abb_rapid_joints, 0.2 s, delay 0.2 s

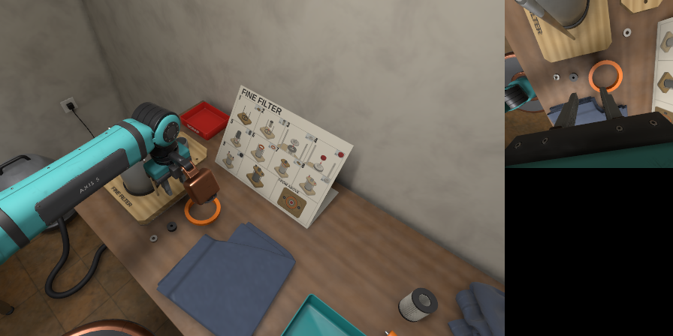R joints 0 -6 103 0 83 100, 595 -1 993, 1 0 -100, 98 -17 1, 40. Base. Camera 281 -432 1654, 56 33 -76, 52 -85 1
MoveAbsJ [0.0,-6.2,102.8,-0.3,83.0,100.0], vmax, fine, tool0;
g_MoveTo 39.8;
Set_base [0.0,0.0,0.0];

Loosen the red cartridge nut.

MoveAbsJ [-9.6,-4.0,91.3,0.1,92.6,118.5], vmax, fine, tool0;
Set_base [0.0,-0.1,0.0];
